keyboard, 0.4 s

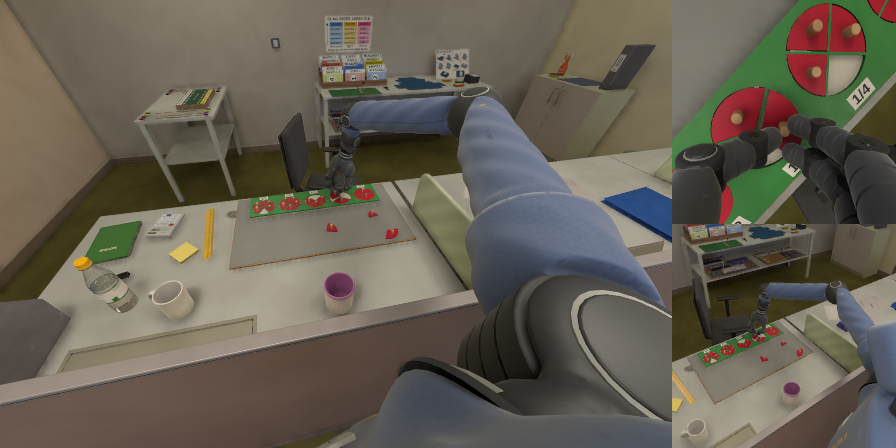R 2 656 968, -21 97 9, -77 -22 60, 1, tips 0 -13 176, 15 12 178, -15 9 177. Base. Head -34 42. Camera 716, 0 67 74, 100 0 0

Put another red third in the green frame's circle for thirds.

> a2 f6 k1 e1 x1
